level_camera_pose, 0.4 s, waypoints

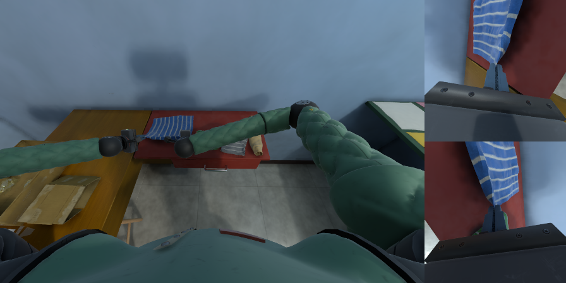R -142 614 508, -13 62 78, 1 -78 62, 2. L -389 614 509, 20 62 76, -1 78 -63, 2. Base. Head 0 52. Camera 1434, 0 79 62, 100 0 0
R465653377487562578501422562002 L403653377520562576499578437002 B500500500 E500500

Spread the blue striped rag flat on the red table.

R465655367487566574500425566001 L402655367520566573499574433000 E501500
